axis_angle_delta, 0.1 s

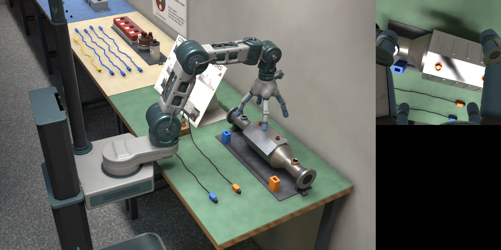R 619 -62 189, 0 0 -100, -41 -91 0, 160, tips 0 -93 158, 94 0 157, 0 93 158, -94 0 157. Base. Camera -210 -1246 1118, 33 75 -57, 92 -40 0

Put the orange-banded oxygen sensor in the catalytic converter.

position: -0.4 0.5 0.2; rotation: 0.00 0.00 1.00 1.5; gripper: 15.0; thumb: 0.0 1.2 0.0; index: -1.3 0.0 0.0; middle: 0.0 -1.1 0.0; ring: 1.2 0.0 0.0
base: 0.0 0.0 0.0
